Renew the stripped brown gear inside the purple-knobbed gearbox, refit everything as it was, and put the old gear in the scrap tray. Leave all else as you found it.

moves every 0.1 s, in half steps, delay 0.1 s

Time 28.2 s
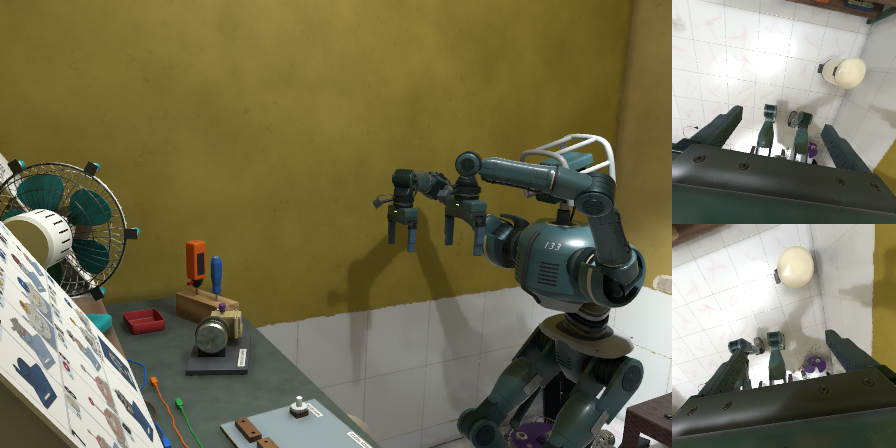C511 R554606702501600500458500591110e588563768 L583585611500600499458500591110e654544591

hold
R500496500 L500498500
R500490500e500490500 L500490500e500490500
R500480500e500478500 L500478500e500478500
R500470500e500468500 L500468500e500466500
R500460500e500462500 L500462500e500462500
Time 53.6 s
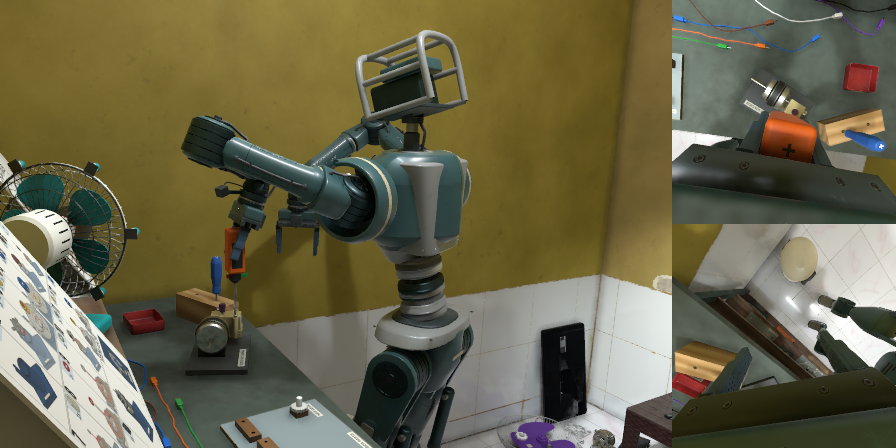C511 R475605667499600500600501493095e529513701 L438588591467593485456500590042e439517529

hold
L497522497
hold
hold
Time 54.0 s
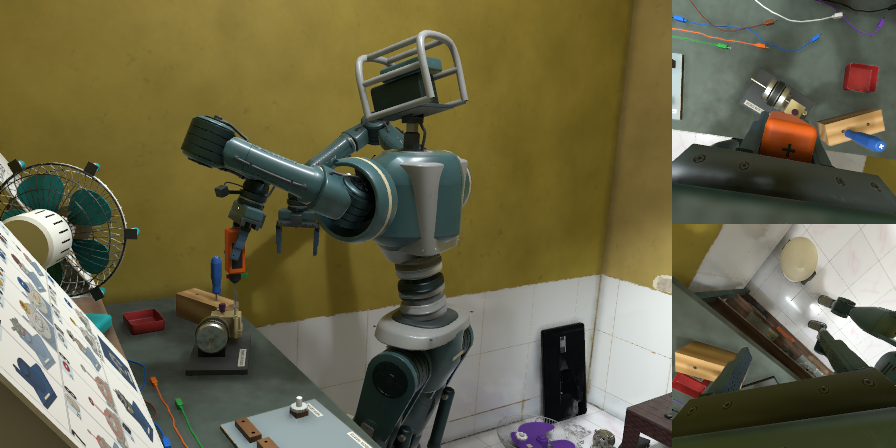C511 R475605667499600500600501493095e529513701 L438588591468593485456500590042e439517529

hold
hold
hold
hold
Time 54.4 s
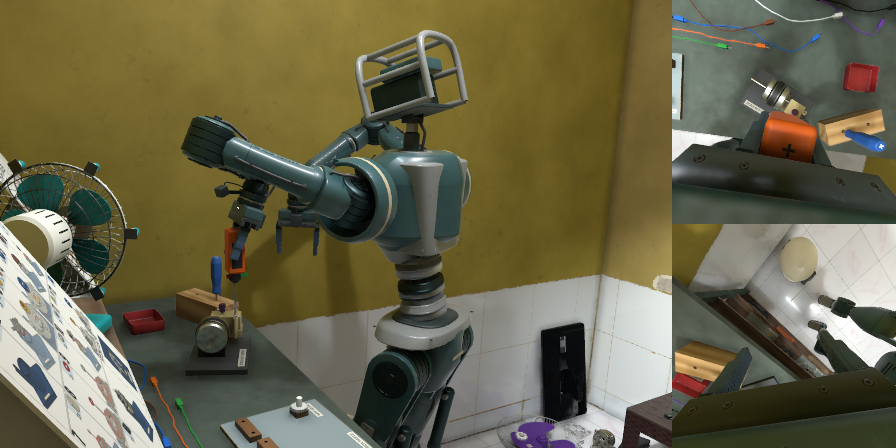C511 R475605667499600500600501493095e529513701 L438588591468593485456500590042e439517529

L497514497
L497506497
L499492499
L499476504
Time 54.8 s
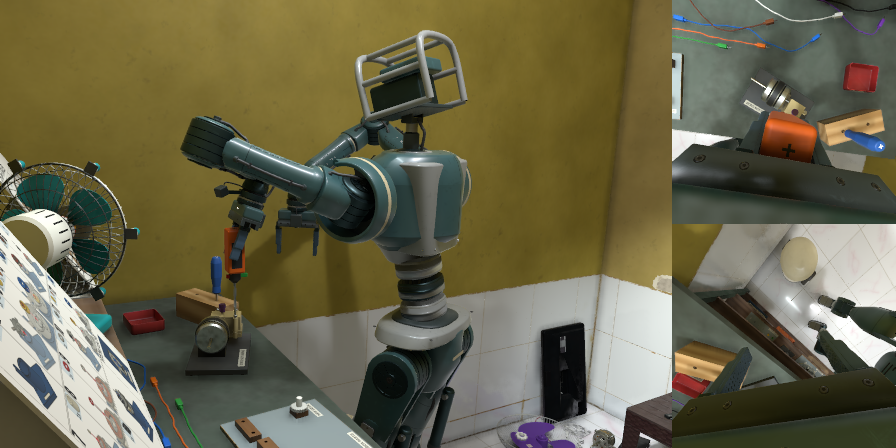C511 R474605667500600500600500493095e529513701 L438588590468594485456499590042e440517528

L496468521
L494474541e498474540
L491490557e493478560
L491500563e492486564
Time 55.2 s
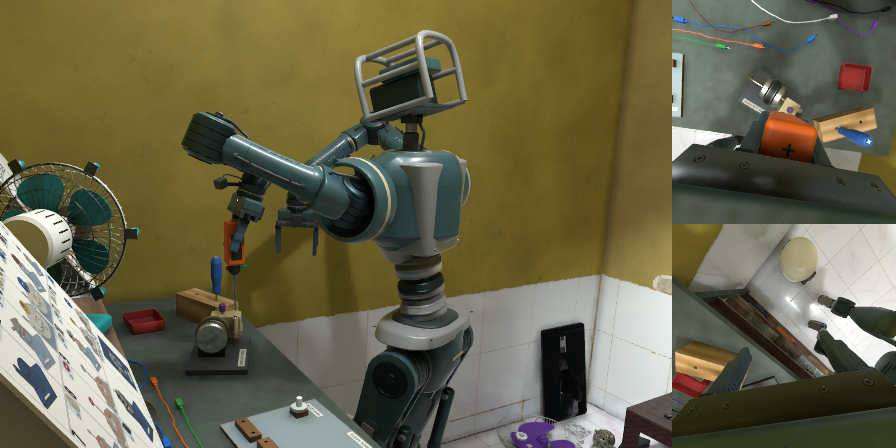C511 R474605667500600500600500493095e529512701 L437583598468594485456499590042e439513535

L494508547e493496548
L498508526
L499504510
hold
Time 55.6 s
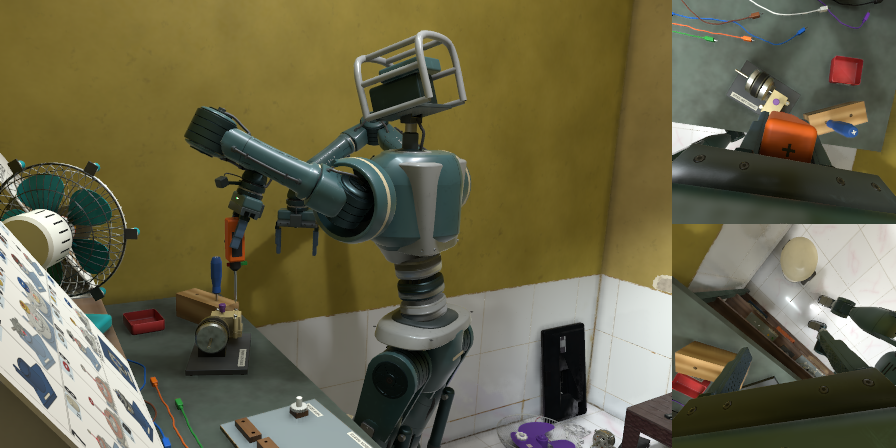C511 R474605667500600500600500493095e529512701 L436585605468594485456499590042e438513542

L500500500
hold
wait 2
L501506499
L501514499
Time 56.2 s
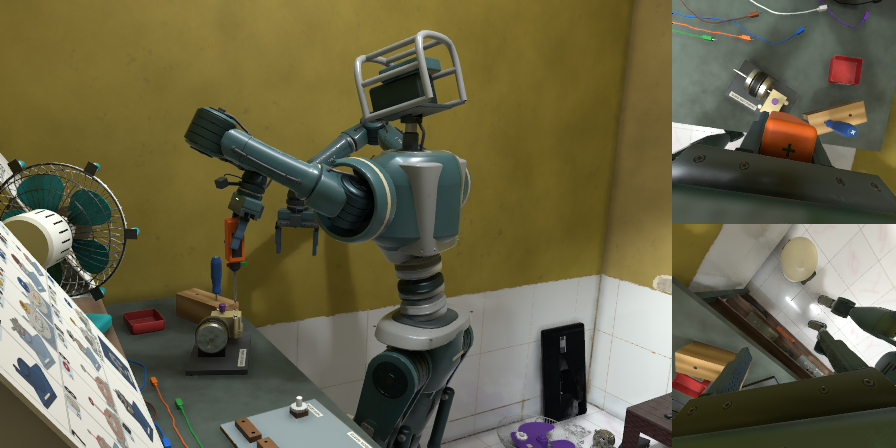C511 R474605667500600500600500493095e529513701 L436586605468594485456499590042e438513542

L500522497
L501524499
L501522499
L500522500
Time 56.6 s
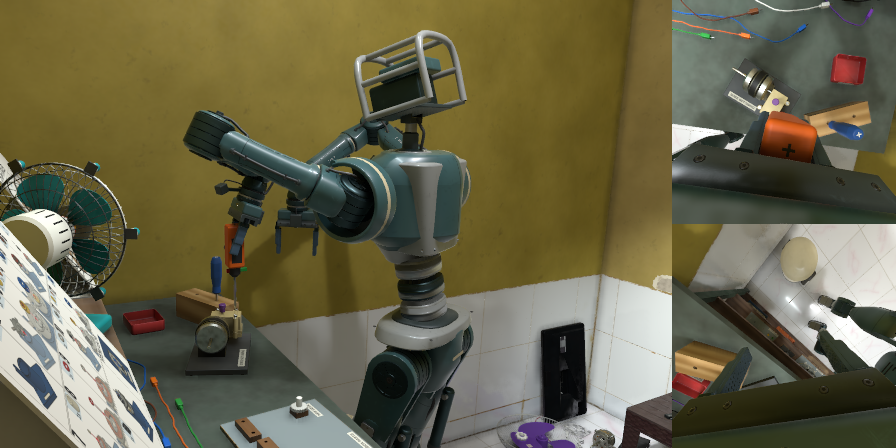C511 R474605667500600500600500493095e529512701 L436589604468593485456499590042e437515543

L499524499
hold
hold
hold
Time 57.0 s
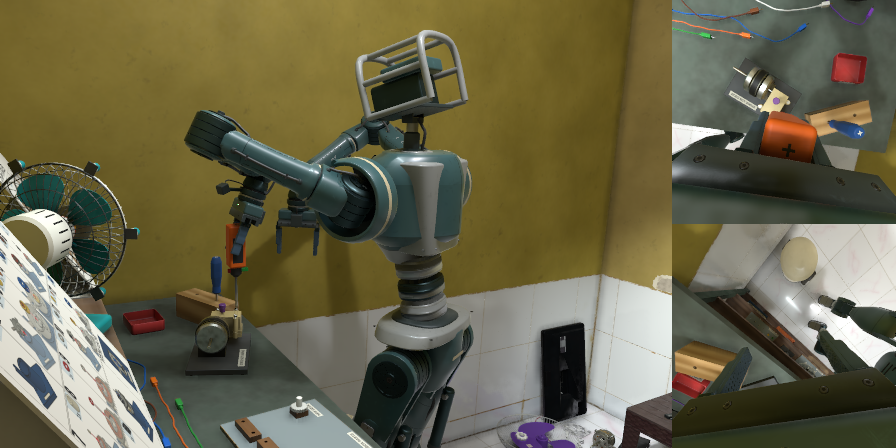C511 R475605667499600500600501493095e529513701 L436589605468594485456499590042e437515543

hold
hold
hold
hold
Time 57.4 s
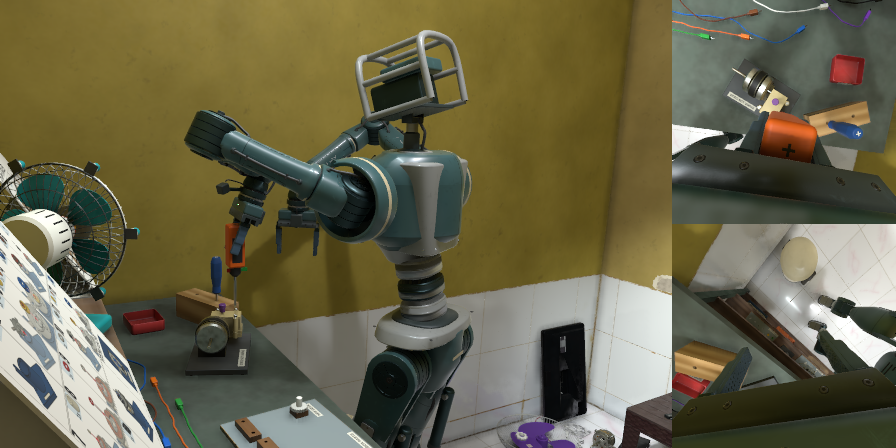C511 R475605667499600500600501493095e529513701 L436589604468593485456500590042e437515543

hold
hold
hold
L497526500
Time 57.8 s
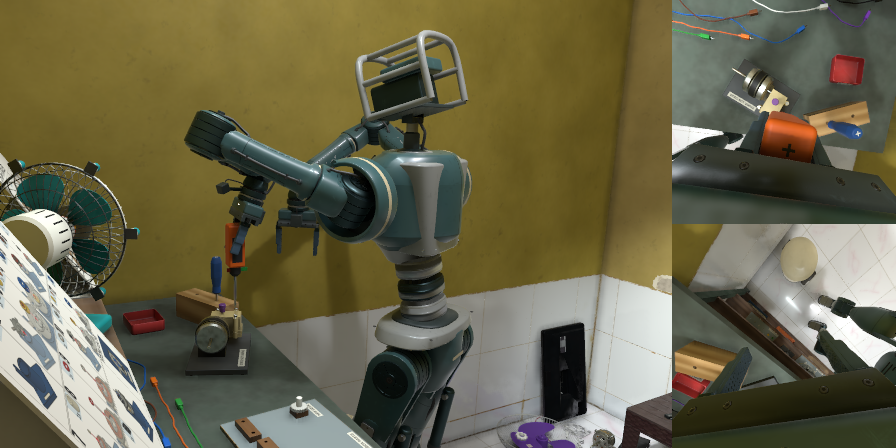C511 R475605667499600500600501493095e529513701 L436588605468594485456500590042e437515543

L494526497
hold
L498526496
hold
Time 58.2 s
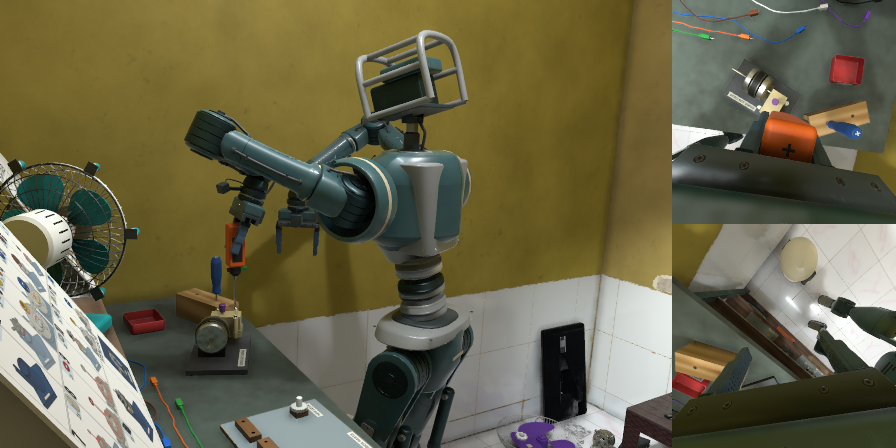C511 R475605667499600500600501493095e529513701 L436588605468593485456500590042e437515543

L494526497
hold
hold
hold
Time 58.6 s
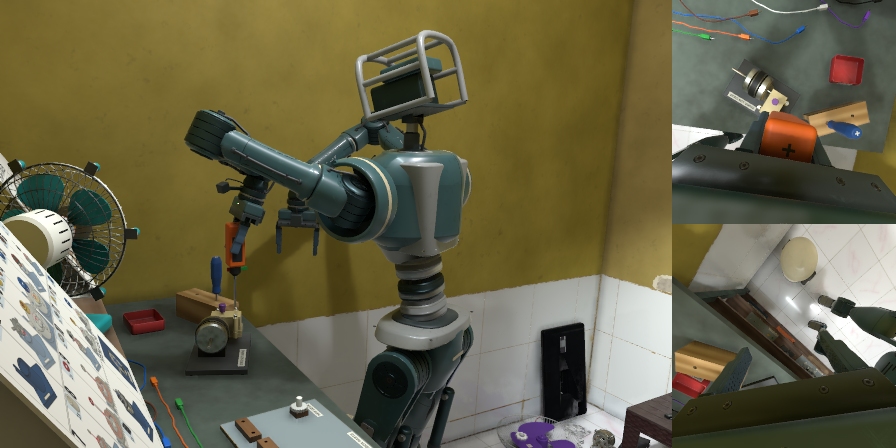C511 R475605667499600500600501493095e529513701 L436588604467593484456500590042e437515543

L494526497
hold
hold
hold
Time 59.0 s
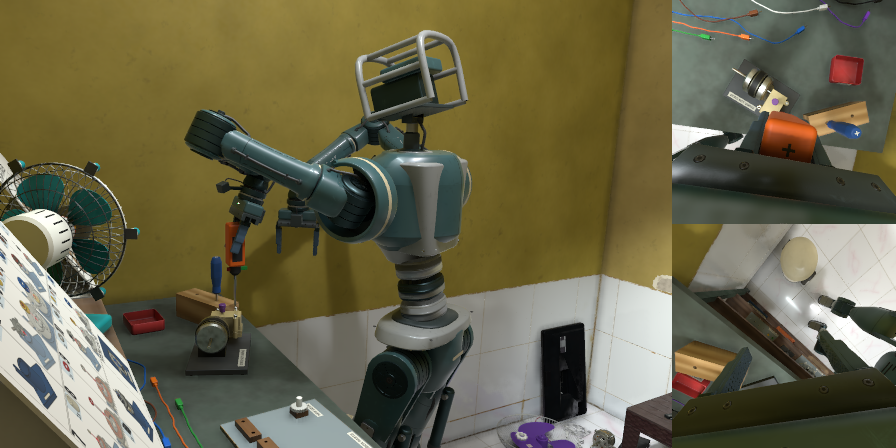C511 R475605667499600500600501493095e529513701 L436588604467593485456500590042e437514543

L494526497
hold
hold
hold
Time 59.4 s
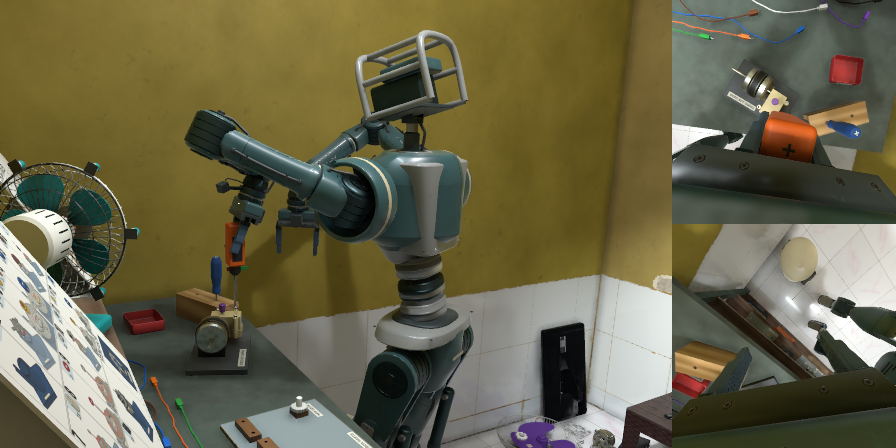C511 R475605667499600500600501493095e529513701 L436588604467593485456499590042e437515543

hold
L496524496
hold
hold
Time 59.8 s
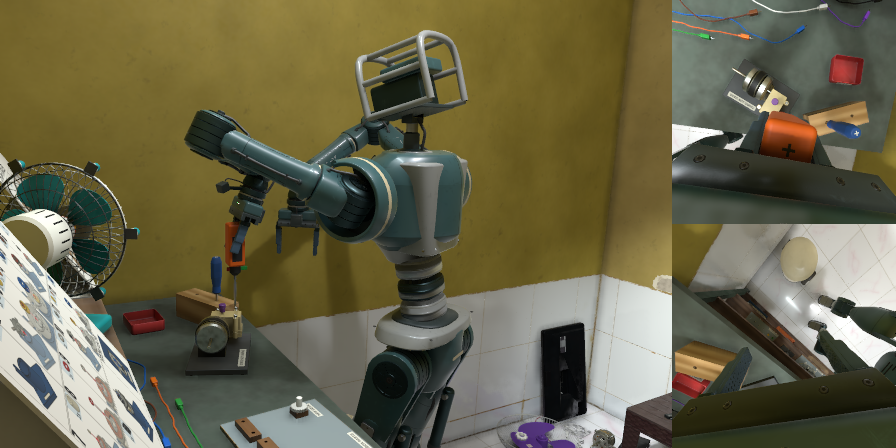C511 R475605667499600500600501493095e529513701 L436588605468593485456500590042e437514543

hold
hold
hold
hold
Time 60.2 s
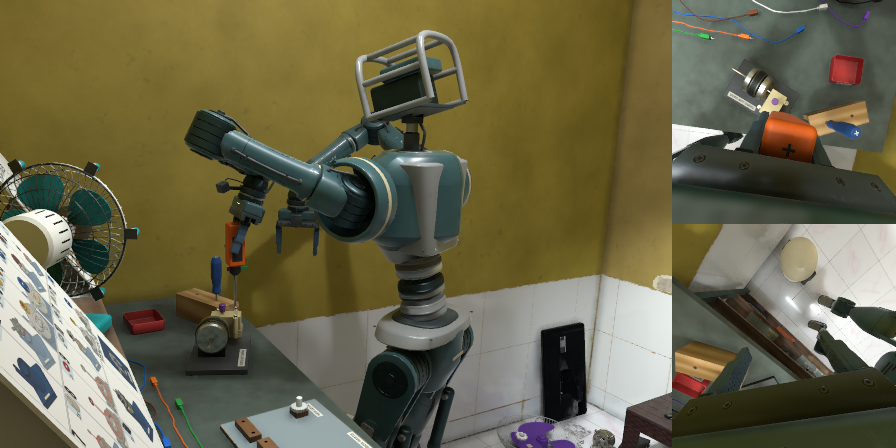C511 R475605667499600500600501493095e529513701 L436588604467593485456500590042e437514543

L496518499
L496510496
L498498496
L496486499
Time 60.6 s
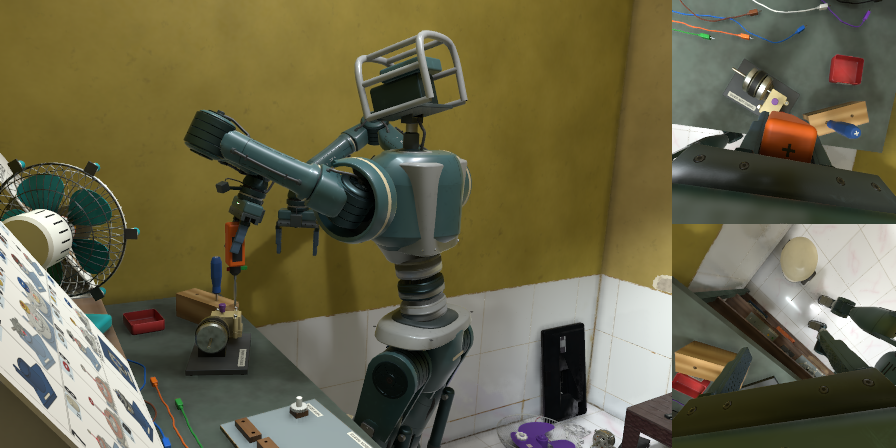C511 R474605667500600500600500493095e529513701 L436588604468593485456499590042e437515543

L483474498
L470472497
L456486494e502498486
L449500493e500504489
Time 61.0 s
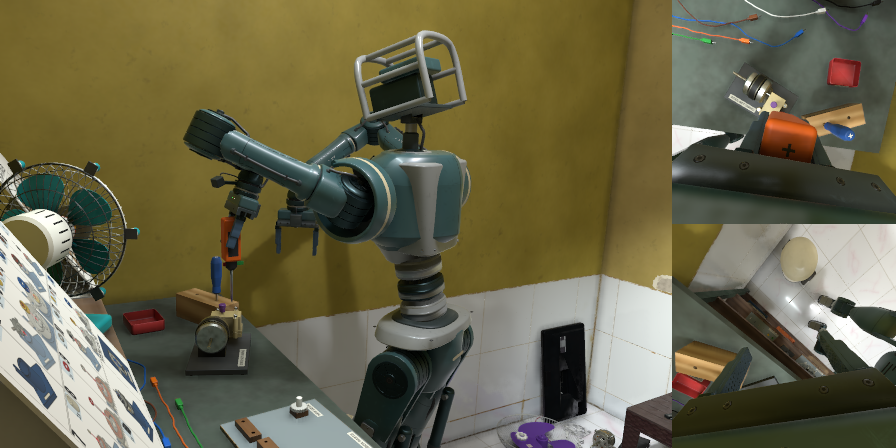C511 R474605667500600500600500493095e530512701 L430584604468594485456499590042e438514540

L460508496
L480510498
L493504499
hold
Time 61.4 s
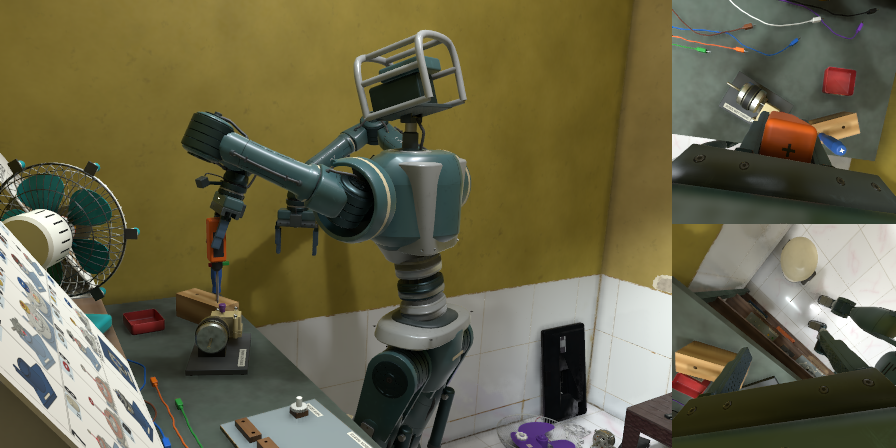C511 R474605667500600500600500493095e529512701 L424585603468594485456499590042e438515538

hold
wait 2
L501508501
L501516501
L501522501
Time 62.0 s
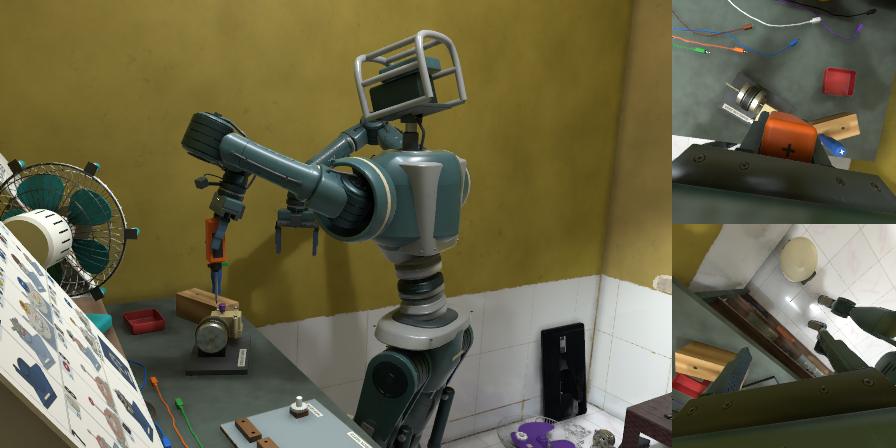C511 R474605667500600500600500493095e529512701 L424586603468594485456499590042e437516539

L500524500
L500522500
L499518499
L499520499
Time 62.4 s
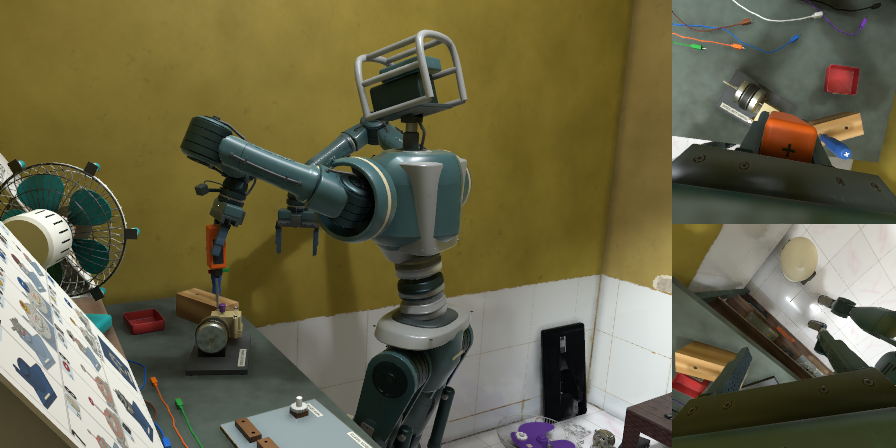C511 R474605667499600500600501493095e529512701 L424589603468594485456499590042e437517540

hold
hold
hold
hold
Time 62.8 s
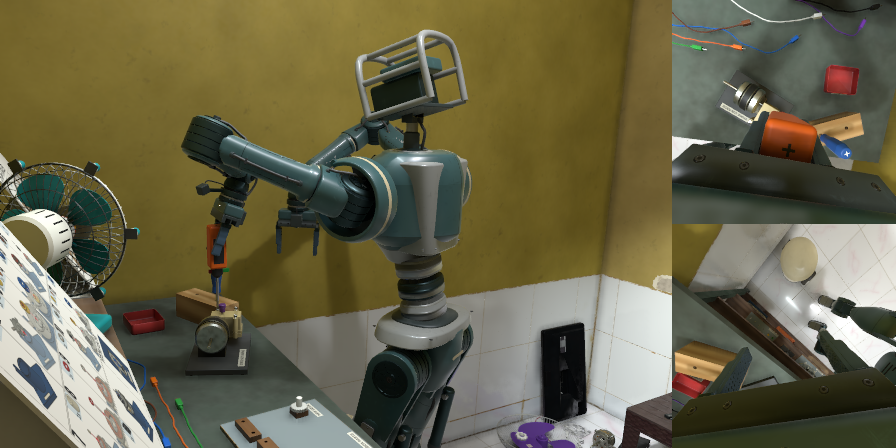C511 R475605667499600500600501493095e529512701 L425589603468594485456499590042e437517540

hold
hold
hold
hold
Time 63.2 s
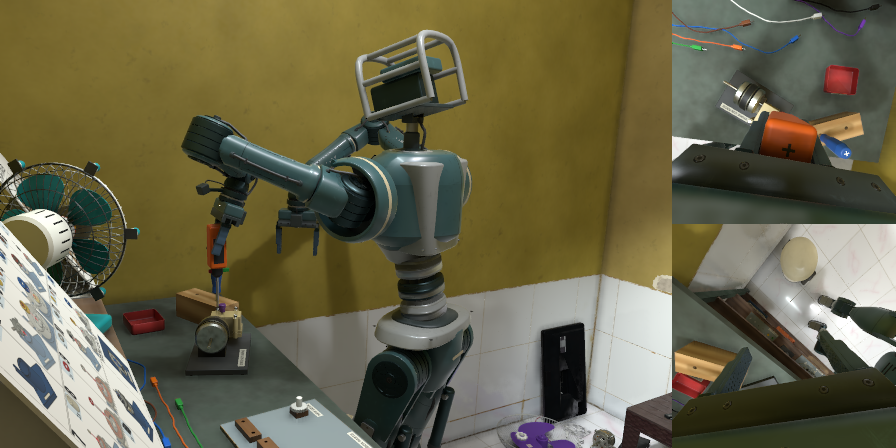C511 R475605667499600500600501493095e529512701 L425589603468593485456499590042e437517540

hold
L496522496
hold
hold
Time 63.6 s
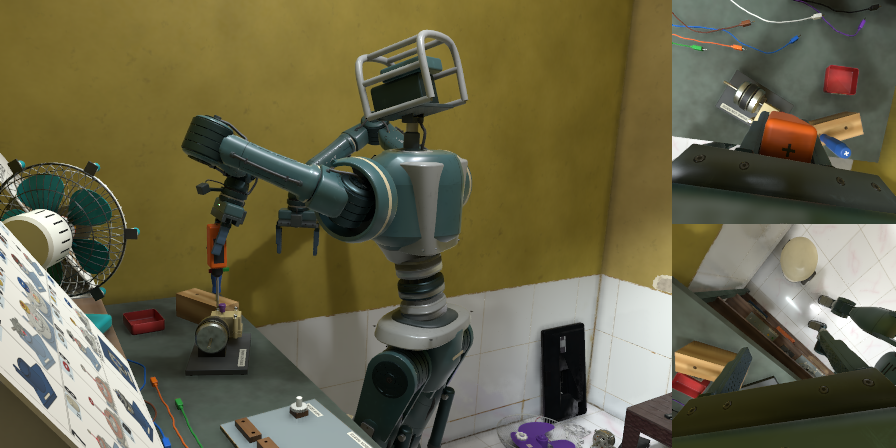C511 R475605667499600500600501493095e529512701 L425589603468594485456499590042e437517540

hold
hold
hold
L497522497
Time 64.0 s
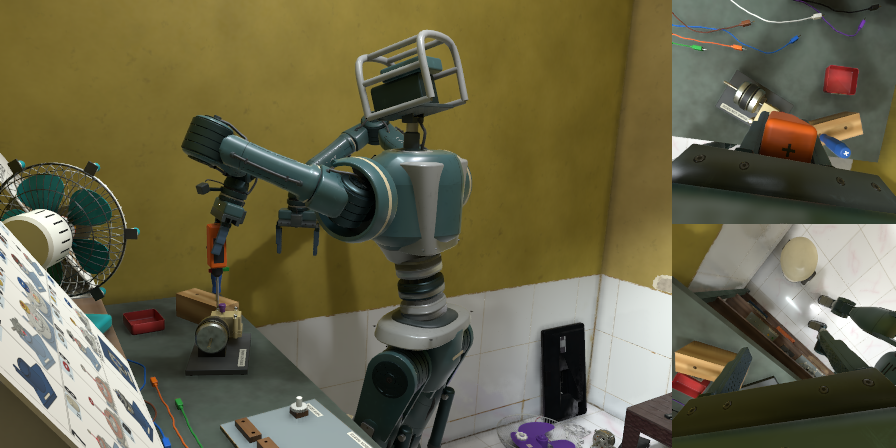C511 R475605667499600500600501493095e529512701 L425589603468594485456499590042e437517540

hold
hold
hold
hold
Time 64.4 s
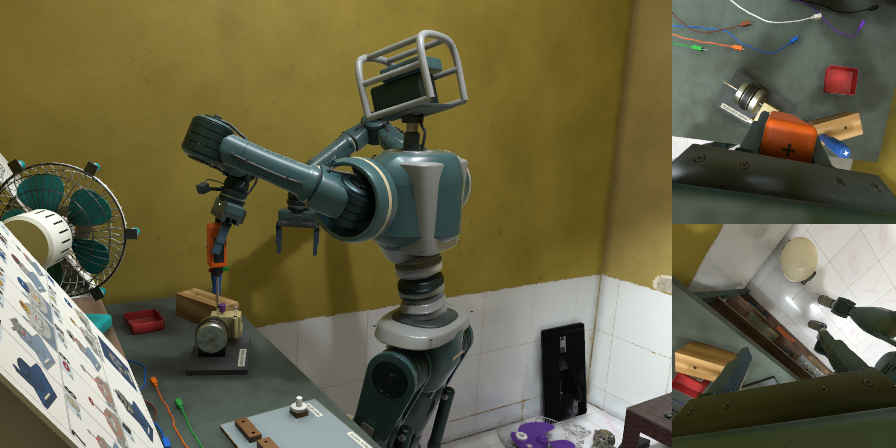C511 R475605667499600500600501493095e529512701 L425588603468593485456499590042e437517540

hold
hold
L496524496
hold
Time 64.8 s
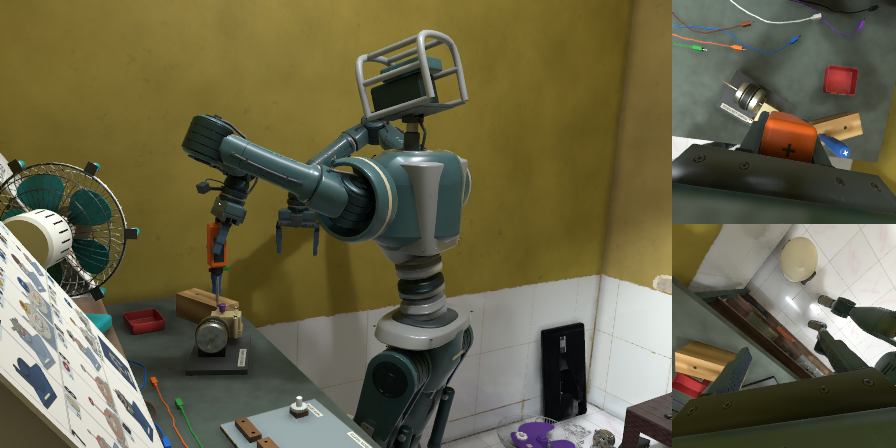C511 R475605667499600500600501493095e529512701 L425588603468593485456499590042e437517540

hold
hold
hold
hold
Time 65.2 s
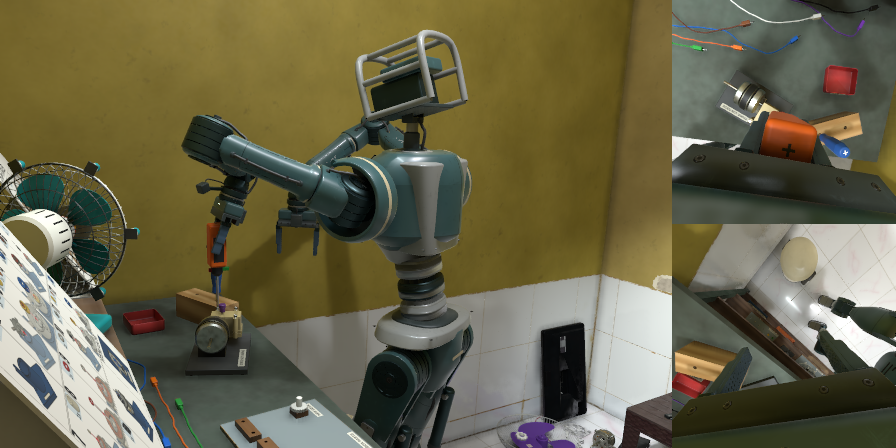C511 R475605667499600500600501493095e529512701 L425588603468594485456499590042e437517539

hold
hold
L496522496
hold
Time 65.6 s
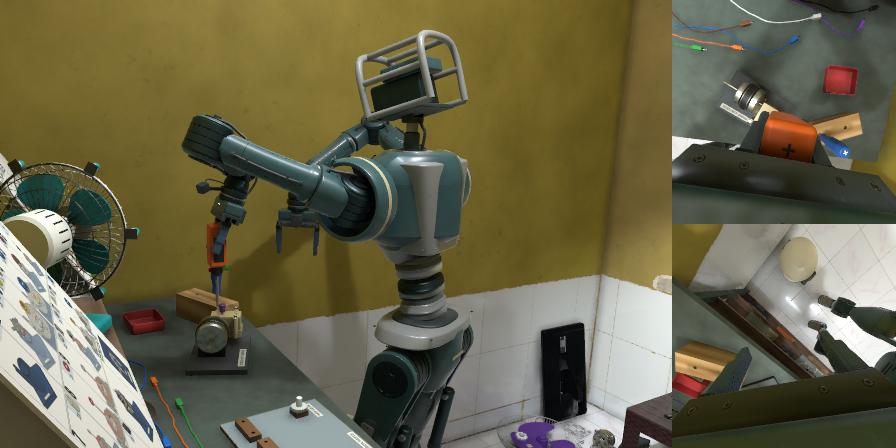C511 R475605667499600500600501493095e529512701 L425588603468594485456499590042e437517539

hold
hold
hold
hold
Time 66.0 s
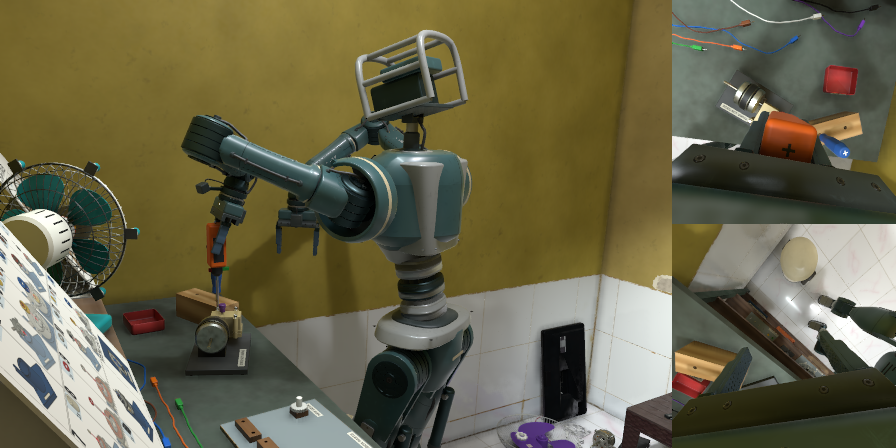C511 R475605667499600500600501493095e529512701 L425588603468594485456499590042e437517539

hold
hold
hold
L497514497
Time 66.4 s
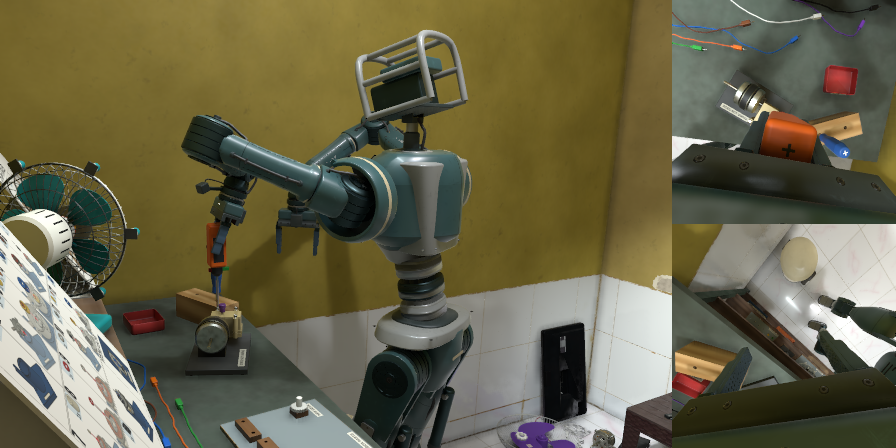C511 R475605667499600500600501493095e529512701 L425588603468594485456499590042e437517539

L497504497
L496484499
L493462502
L484448518500494500500
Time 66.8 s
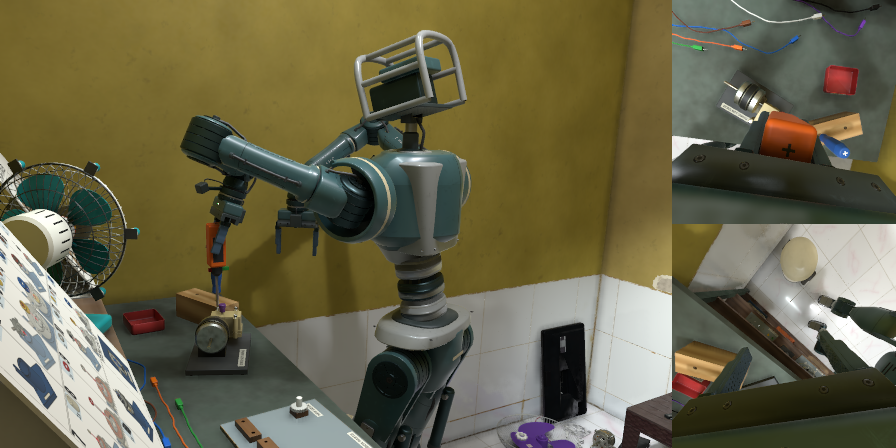C511 R474605667500600500600500493095e529512701 L423585603468594485456499590042e437516539

L470452535500488500500e504478537
L449468557499482501500e501482566
L436484571499476501500e497496588
L436496583499474501500e498510602
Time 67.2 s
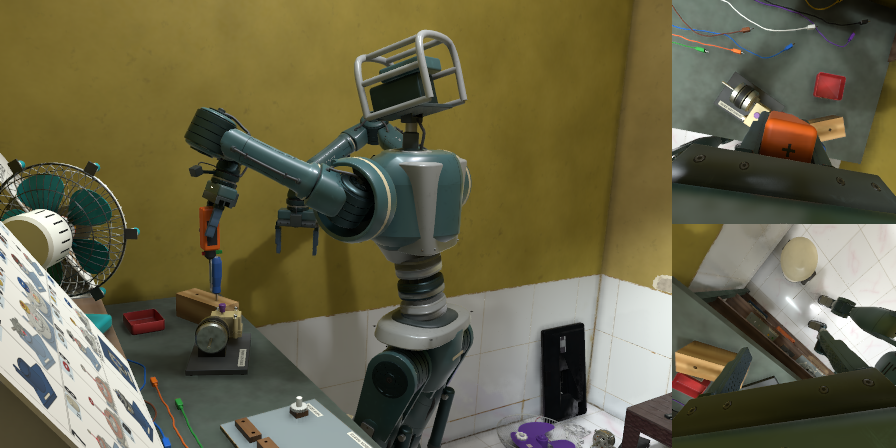C511 R474605667500600500600500493095e529512701 L416578612470594481447500585042e437513551

L442502588500474503500e502520612
L452510595500474503500e511528620
L461516597500472500500
L473524593500476500500
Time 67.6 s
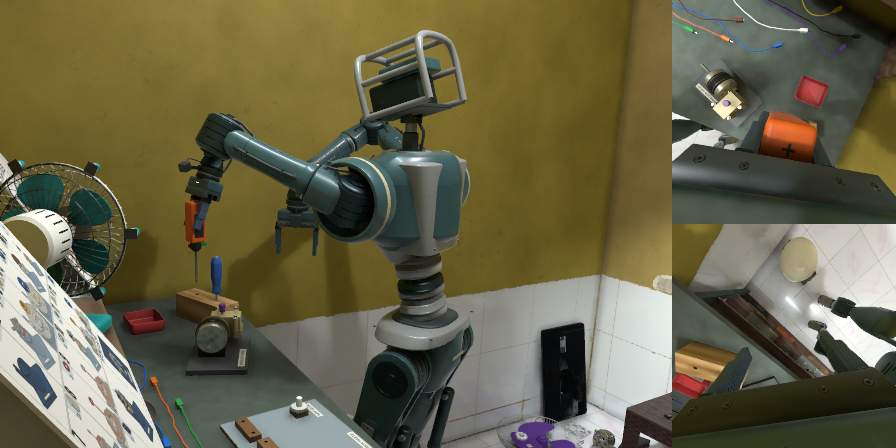C511 R474605667500600500600500493095e529512701 L403580634475593474429501571042e440519577

L483530585500478503500
L491538568500484503500
L495542550500488503500
L495538528
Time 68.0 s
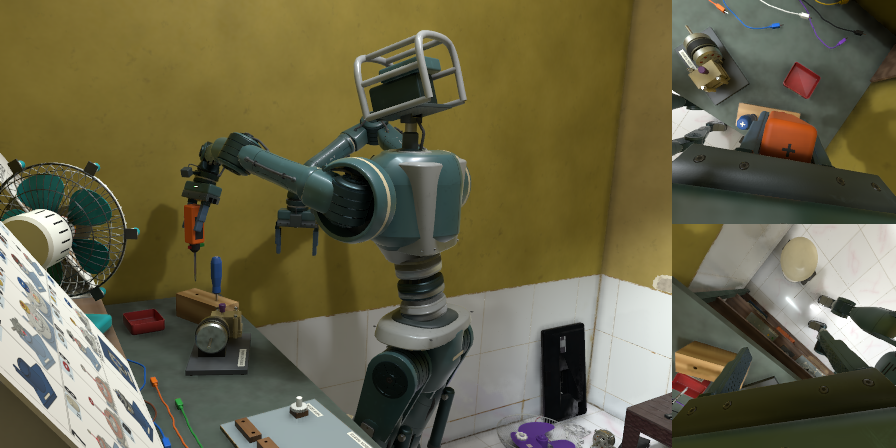C511 R474605667500600500600500493095e529512701 L401586647478593471421500562042e447532598

L498528511500496500500
L499512501500498500500
hold
hold
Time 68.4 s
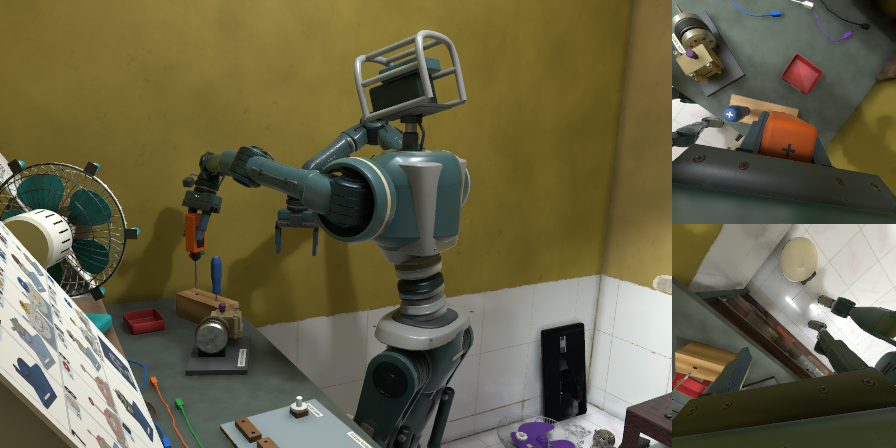C511 R474605667500600500600500493095e529512701 L401591650478593471420500560042e449535600

L500498500
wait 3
L503506500
L503516500
L500526500
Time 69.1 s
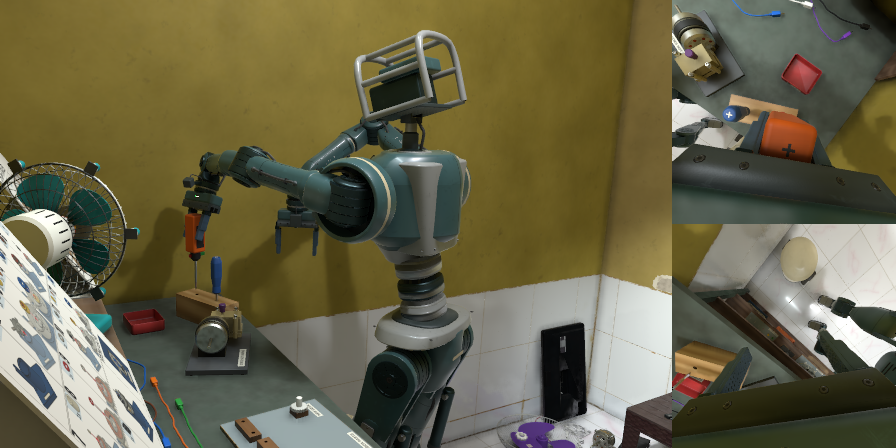C511 R474605667500600500600500493095e529513701 L401592650478593471420500560042e449536600

L500534500501500499500
L501548501
L501558499
L503558500
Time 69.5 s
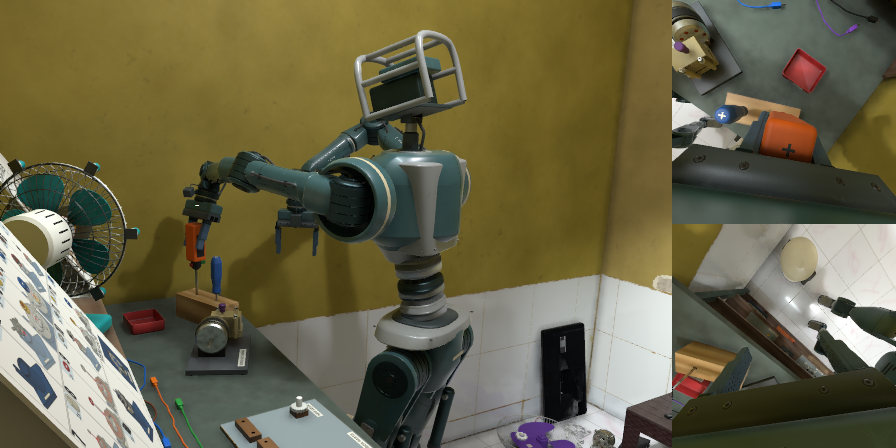C511 R474605667500600500600500493095e529513701 L401601650479593471420500560042e448541601

L500548500
L500530500
L501518499500500500528
hold
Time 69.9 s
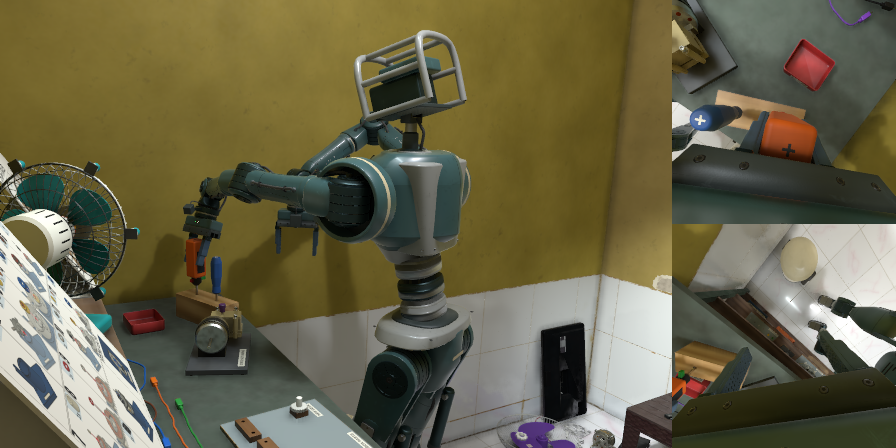C511 R474605667500600500600500493095e529512701 L401610650479593471420500560043e448545601

hold
hold
hold
hold
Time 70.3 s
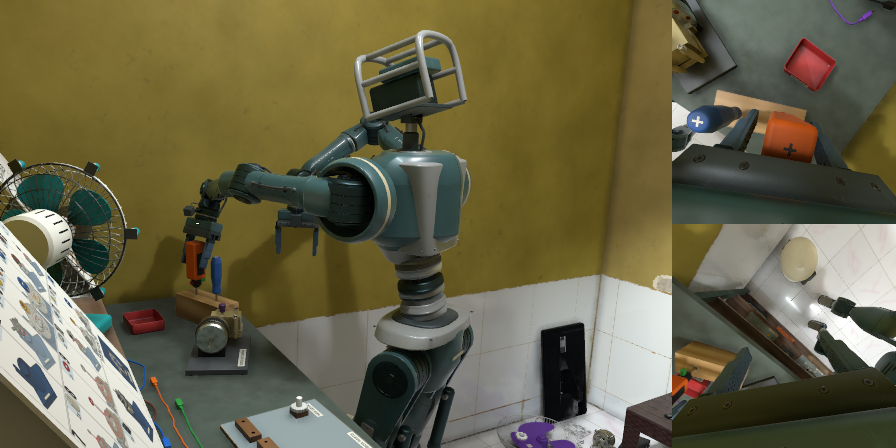C511 R474605667500600500600500493095e529513701 L401611650479593471420500560070e448546601

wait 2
L502490504
R499500499 L503474506
R494502492 L507450510
R487504479 L510432512
